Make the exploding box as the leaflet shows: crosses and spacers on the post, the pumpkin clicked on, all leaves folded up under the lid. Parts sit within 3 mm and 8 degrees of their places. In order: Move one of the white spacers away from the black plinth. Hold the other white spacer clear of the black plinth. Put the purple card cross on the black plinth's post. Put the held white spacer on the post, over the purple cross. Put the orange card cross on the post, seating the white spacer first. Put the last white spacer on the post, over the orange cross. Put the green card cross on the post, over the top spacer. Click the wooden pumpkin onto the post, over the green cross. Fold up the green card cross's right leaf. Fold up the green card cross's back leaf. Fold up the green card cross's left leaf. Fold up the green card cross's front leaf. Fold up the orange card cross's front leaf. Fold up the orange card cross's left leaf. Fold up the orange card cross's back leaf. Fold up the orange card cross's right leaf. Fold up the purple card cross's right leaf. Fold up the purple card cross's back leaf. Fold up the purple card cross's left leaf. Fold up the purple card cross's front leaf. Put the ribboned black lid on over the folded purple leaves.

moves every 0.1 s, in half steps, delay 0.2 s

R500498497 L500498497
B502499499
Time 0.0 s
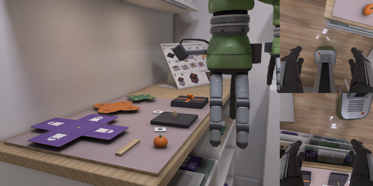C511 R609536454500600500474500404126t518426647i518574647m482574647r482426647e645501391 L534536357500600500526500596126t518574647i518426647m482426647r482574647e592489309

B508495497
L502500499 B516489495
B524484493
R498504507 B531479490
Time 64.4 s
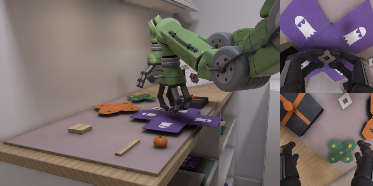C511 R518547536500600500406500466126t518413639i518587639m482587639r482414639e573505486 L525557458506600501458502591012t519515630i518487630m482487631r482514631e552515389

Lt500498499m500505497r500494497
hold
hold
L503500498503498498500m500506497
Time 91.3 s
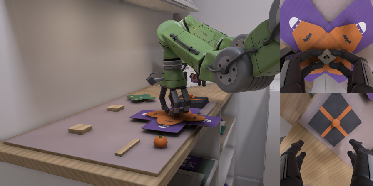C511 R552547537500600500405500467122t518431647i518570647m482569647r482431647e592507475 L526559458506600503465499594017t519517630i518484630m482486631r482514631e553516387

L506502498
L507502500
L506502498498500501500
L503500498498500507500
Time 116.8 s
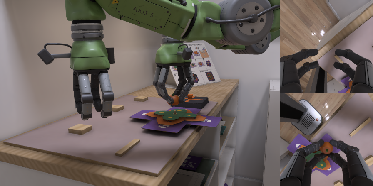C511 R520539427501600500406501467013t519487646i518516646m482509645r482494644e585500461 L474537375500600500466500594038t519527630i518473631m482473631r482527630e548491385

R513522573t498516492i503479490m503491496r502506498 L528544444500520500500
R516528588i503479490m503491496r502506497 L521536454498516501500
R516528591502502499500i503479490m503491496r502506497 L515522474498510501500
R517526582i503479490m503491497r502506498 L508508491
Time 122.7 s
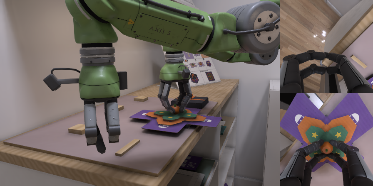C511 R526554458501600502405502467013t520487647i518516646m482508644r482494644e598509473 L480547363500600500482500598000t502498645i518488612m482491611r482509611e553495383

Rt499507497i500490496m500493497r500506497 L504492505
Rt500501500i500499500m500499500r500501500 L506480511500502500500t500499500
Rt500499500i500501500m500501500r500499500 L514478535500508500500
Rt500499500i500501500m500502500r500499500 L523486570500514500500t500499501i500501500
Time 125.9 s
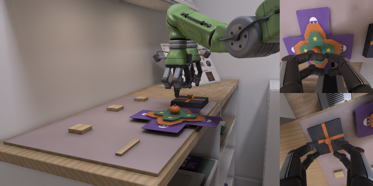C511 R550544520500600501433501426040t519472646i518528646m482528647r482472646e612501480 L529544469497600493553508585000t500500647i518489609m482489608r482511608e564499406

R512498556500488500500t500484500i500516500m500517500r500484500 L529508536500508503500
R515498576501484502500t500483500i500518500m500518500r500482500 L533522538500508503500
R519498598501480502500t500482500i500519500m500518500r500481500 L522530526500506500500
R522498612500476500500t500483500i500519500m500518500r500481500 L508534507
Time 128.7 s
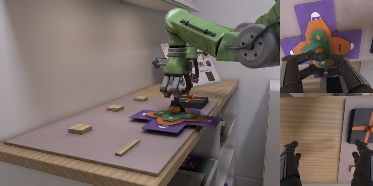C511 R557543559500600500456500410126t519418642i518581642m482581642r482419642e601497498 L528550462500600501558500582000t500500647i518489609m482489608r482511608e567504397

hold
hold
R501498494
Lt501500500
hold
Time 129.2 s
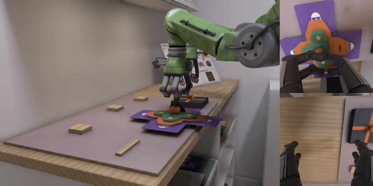C511 R557544559500600500456500410126t519418642i518581642m482581642r482419642e601497498 L528550462500600500558500582000t500500647i518489609m482489608r482511608e567504397

R500498497
hold
Lt500500499
hold
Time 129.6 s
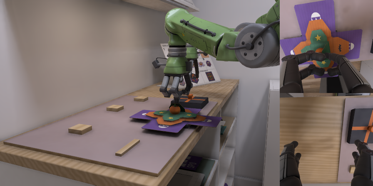C511 R557544559500600500456500410126t519418642i518581642m482581642r482419642e602497497 L528550462500600500558500582000t501500647i518489609m482489608r482511608e567504397

hold
L493486500497470500500
L482474503496440501500
L469476506496428501500t499499500
L459488509496428498500
L448502511496428498500
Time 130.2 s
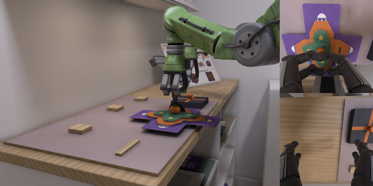C511 R557543559500600500456500410126t519418642i518581642m482581642r482419642e602497497 L526547462500600499539501592000t501500646i518489609m482489608r482511608e566503400

L444512512496426498500
L447520510496426498500
L452528509497428500500
L464534505497428500500
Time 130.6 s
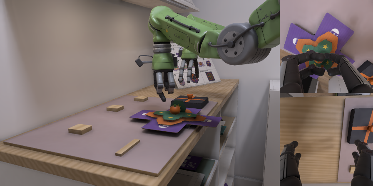C511 R557544559500600500456500410126t519418642i518581642m482581642r482419642e602497497 L516547465503600496487505599000t500500646i518489609m482489608r482511608e559503407

L477536502499432498500
L490534500500458500500
L499528498500484500500
L505516496
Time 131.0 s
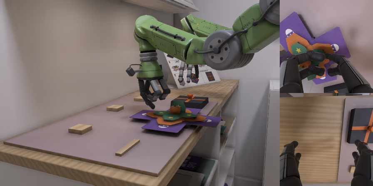C511 R557544559500600500456500410126t519418642i518581642m482581642r482419642e602497497 L507554467507600495439508579000t500499646i518489609m482489608r482511608e553507412

L508506494t501500500
L511502492
L511500492
L510492493t500500501
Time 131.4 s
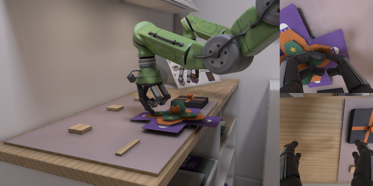C511 R557544559500600500456500410126t519418642i518581642m482581642r482419642e602497497 L508558466508600496433508574000t500499646i518489609m482489608r482511608e553509412

L506484495t500499500
L506474495
L510470493t500497499
L516468491502500503500t500496498
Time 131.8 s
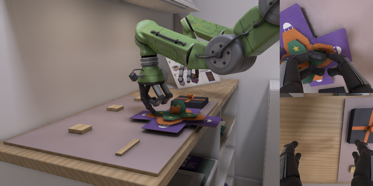C511 R557544559500600500456500410126t519418642i518581642m482581642r482419642e602497497 L509557466507600496433508574000t500503648i518489609m482489608r482511608e554509411

L522472489505500506500t500495498
L528480484503500508500t500494497
L534488482502500506500
L536494481502502506500
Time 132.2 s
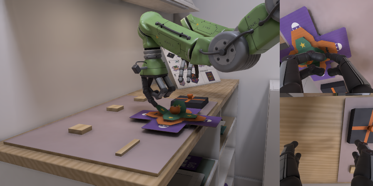C511 R557544559500600500456500410126t519418642i518581642m482581642r482419642e602497497 L511550465505600498433505574000t500502648i518489609m482489608r482511608e556508408

L536500481502502506500
L531504484e522504476
L525504486t500499500e514500482
L514502492e506500491
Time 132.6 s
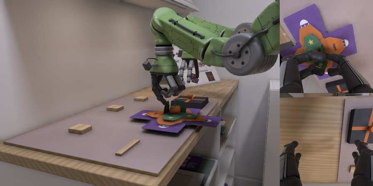C511 R557543559500600500456500410126t519418642i518581642m482581642r482419642e602497497 L518549461500600500434500575000t500498646i518489609m482489608r482511608e563509402

L506502495t500500501e500500497
Le498500501
hold
Lt500501500
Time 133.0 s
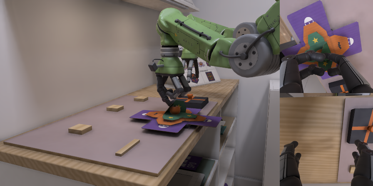C511 R557544559500600500456500410126t519418642i518581642m482581642r482419642e602496497 L522549460499600500434500575000t500498646i518489609m482489608r482511608e565510400

hold
L502498496500494500500
L499486488500466497500t499501500
L496476481500438497500
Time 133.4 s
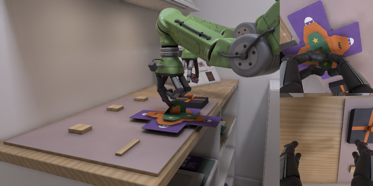C511 R557544559500600500456500410126t519418642i518581642m482581642r482419642e602496497 L522550459500600499433500575000t500499647i518489609m482489608r482511608e565510400

L493478468499424496500
L491488454501422494500
L488502444501422494500t501500500
L487512442502422496500
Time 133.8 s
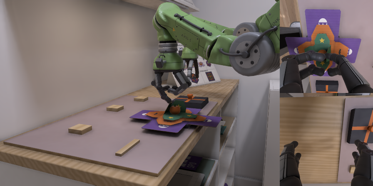C511 R557544559500600500456500410126t519418642i518581642m482581642r482419642e602496497 L521546455502600500408502539000t499500647i518489609m482489608r482511608e565509399

L488522444502422496500
L490530450502422496500
L491536462502422496500
L495538474502428499500
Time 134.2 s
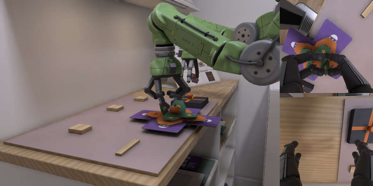C511 R557543559500600500456500410126t519418642i518581642m482581642r482419642e602496497 L518549443505600504402506482000t500500647i518489609m482489608r482511608e568513393

L499536486502454499500
L502530496
L504518502
L505506506
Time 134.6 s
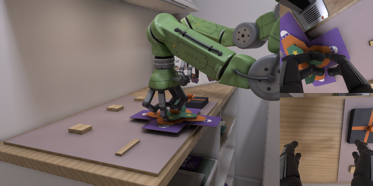C511 R557543559500600500456500410126t519418642i518581642m482581642r482419642e602496497 L517557439504600508418508443000t500500647i518489609m482489608r482511608e571521390

L506502508500500500500
L506498508t500499500
L506492505
L504484502
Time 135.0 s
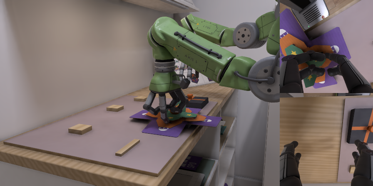C511 R557543559500600500456500410126t519418642i518581642m482581642r482419642e602496497 L517558440504600508418508443000t500501647i518489609m482489608r482511608e571521390

L502474503
L505470506
L510468513497500502500t499497499
L512472519492500503500
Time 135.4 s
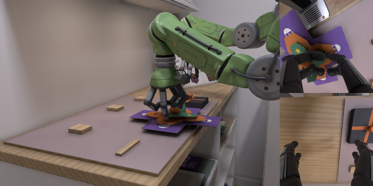C511 R557544559500600500456500410126t519418642i518581642m482581642r482419642e602496497 L518554441504600508418508443000t500502648i518489609m482489608r482511608e571520390

L515478526492500503500t499496498
L517486530492500503500
L518494531495500504500t500500499
L517500532495500504500t500499499
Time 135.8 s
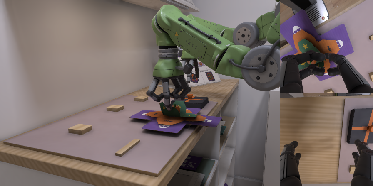C511 R557543559500600500456500410126t519418642i518581642m482581642r482419642e602496497 L520549446502600503418503443000t499499647i518489609m482489608r482511608e569516392

L514504529
L514504522t501499500
L508502511t501499500
Lt501500500
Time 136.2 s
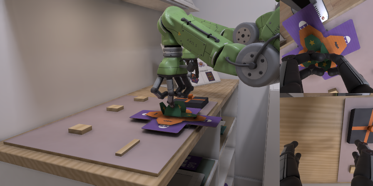C511 R557544559500600500456500410126t519418642i518581642m482581642r482419642e602496497 L523550452500600499418499443000t499498646i518489609m482489608r482511608e567514395

hold
Lt500501500
hold
hold
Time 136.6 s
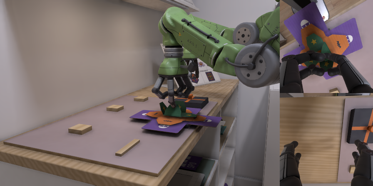C511 R557543559500600500456500410126t519418642i518581642m482581642r482419642e602496497 L524550453500600500418500443000t500499646i518489609m482489608r482511608e567515396

hold
L502498496
Lt500501501
Lt500500501
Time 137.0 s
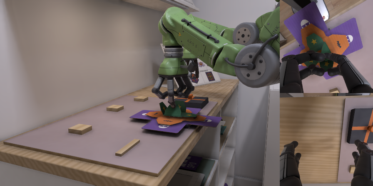C511 R557544559500600500456500410126t519418642i518581642m482581642r482419642e602496497 L524550453500600500418500443000t501500646i518489609m482489608r482511608e567515396

L500500497
hold
hold
L509486496502468499500t500500499
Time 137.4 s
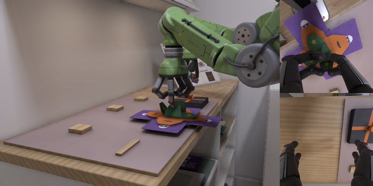C511 R557544559500600500456500410126t519418642i518581642m482581642r482419642e602496497 L524550453500600500418500443000t500500647i518489609m482489608r482511608e567515396

L520474493504438499500
L533476490506426501500
L546490488506424501500
L555502486506424501500e527508462
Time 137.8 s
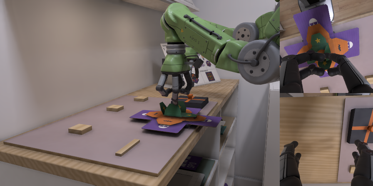C511 R557544559500600500456500410126t519418642i518581642m482581642r482419642e602496497 L527546452500600502437501422000t500500646i518489609m482489608r482511608e568513394

L556512485506424501500e527506457
L555522486504424502500
L549530488504424502500e517512460
L537536489504424502500
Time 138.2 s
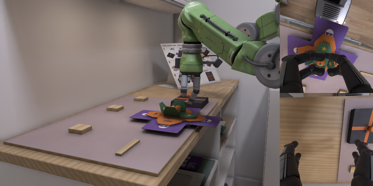C511 R557544559500600500456500410126t519418642i518581642m482581642r482419642e602496497 L538548450497600504488504401000t500500646i518489609m482489608r482511608e574514386

L527540492504428502500
L513534498503454500500
L504528499
L497518500
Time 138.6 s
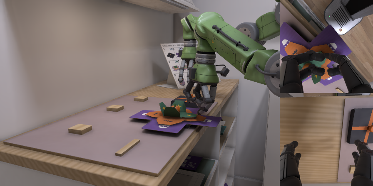C511 R557543559500600500456500410126t519418642i518581642m482581642r482419642e601496497 L545555448492600504538506408000t500500646i518489609m482489608r482511608e577518379

L496506501
L493502500t500500501
L491500502
L493492500
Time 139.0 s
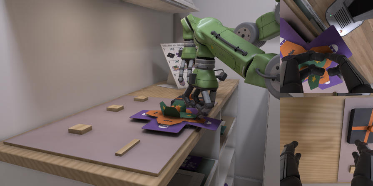C511 R557544559500600500456500410126t519418642i518581642m482581642r482419642e601496497 L544558449493600504541506409000t500500646i518489609m482489608r482511608e577519379

L496482501t499500500
L496474501
L494470502t499498499
L486468505499498498500
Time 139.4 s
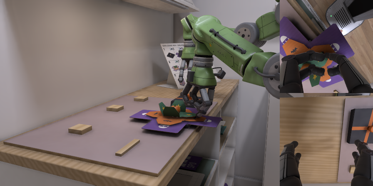C511 R557544559500600500456500410126t519418642i518581642m482581642r482419642e602496497 L543556449493600504541506409000t500502648i518489609m482489608r482511608e577519380

L479470508496498495500
L472478513497500492500t499496498
L466486515497500492500
L465494517498500494500
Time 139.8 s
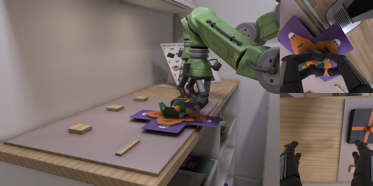C511 R557543559500600500456500410126t519418642i518581642m482581642r482419642e601496497 L540550451496600502542504409000t500501648i518489609m482489608r482511608e575516385

L466498515496500495500t500497498
L471502512t501496498
L479502508
L488502504
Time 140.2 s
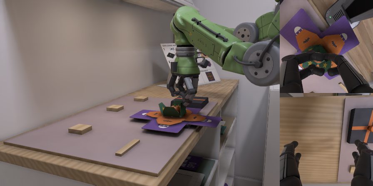C511 R557544559500600500456500410126t519418642i518581642m482581642r482419642e601496497 L532549455501600500542499409000t499498646i518489609m482489608r482511608e571514392

Lt500503501
Lt500503501
Lt500503501
L502498496t500503501
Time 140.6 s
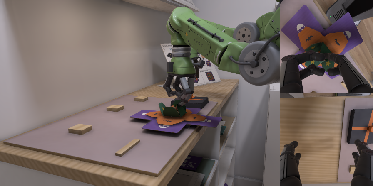C511 R557543559500600500456500410126t519418642i518581642m482581642r482419642e602496497 L530549456500600500542500409000t500498646i518489609m482489608r482511608e569514395

L514484492504500505500
Re500502500 L531474484506500508500e522490469
L551480474506500511500t499500500e530492450
L563498467506500511500t500499500e532498436
